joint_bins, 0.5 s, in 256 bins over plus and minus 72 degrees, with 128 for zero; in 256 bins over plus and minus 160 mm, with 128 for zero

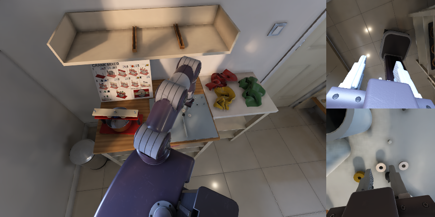R joints 94 62 21 78 0 19 5, 34 -613 53, 0 0 -100, -99 15 0, 36. L joints 17 -11 34 132 0 25 -17, 259 249 293, 0 0 -100, 0 -100 0, 60. Torso joints 836. Base. Head -67 58. Camera -33 -65 897, 21 -48 -85, -92 -40 0

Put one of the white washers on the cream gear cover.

128 135 128 123 128 127 128 97 128 128 128 128 128 128 128 163 128 128 128 128 128 128
